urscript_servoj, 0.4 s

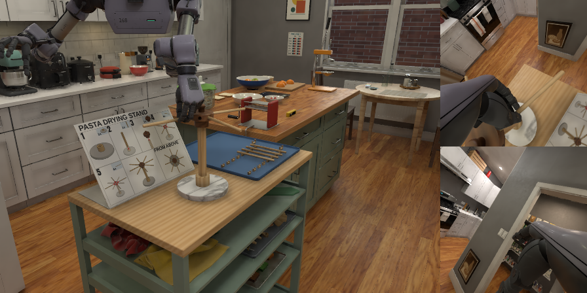R joints -22 48 135 -7 -40 60, 470 -346 450, 62 9 -78, 79 -9 61, 96, tips 15 -12 123, 26 105 124, 5 106 125, -16 106 122, -40 102 103. L joints 35 -5 77 -8 -99 34, 591 225 294, -30 -29 -91, -78 -47 41, 4, tips 15 -38 125, 21 -58 125, 5 -56 125, -12 -43 56, -28 -40 51. Torso joints 759. Base. Camera 1696 351 592, -94 0 -34, 0 100 0
servoj([-0.3814, 0.8343, 2.3575, -0.1189, -0.6907, 1.0479]) # right
rq_move(0) # right
set_thumb([0.015, -0.012, 0.123]) # right
set_index([0.026, 0.105, 0.124]) # right
set_middle([0.005, 0.106, 0.125]) # right
set_ring([-0.016, 0.106, 0.122]) # right
set_little([-0.040, 0.102, 0.103]) # right
servoj([0.6173, -0.0919, 1.3447, -0.1369, -1.7327, 0.5985]) # left
rq_move(244) # left
set_thumb([0.015, -0.038, 0.125]) # left
set_index([0.021, -0.058, 0.125]) # left
set_middle([0.005, -0.056, 0.125]) # left
set_ring([-0.012, -0.043, 0.056]) # left
set_little([-0.028, -0.040, 0.051]) # left
set_torso([0.759])
set_base([0.000, 0.000, 0.0000])

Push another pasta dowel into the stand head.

servoj([0.5968, -0.0698, 1.3850, -0.1064, -1.7514, 0.5853]) # left
rq_move(255) # left
set_thumb([0.016, -0.057, 0.118]) # left
set_index([0.020, -0.049, 0.121]) # left
set_middle([0.005, -0.046, 0.120]) # left
set_little([-0.027, -0.040, 0.051]) # left
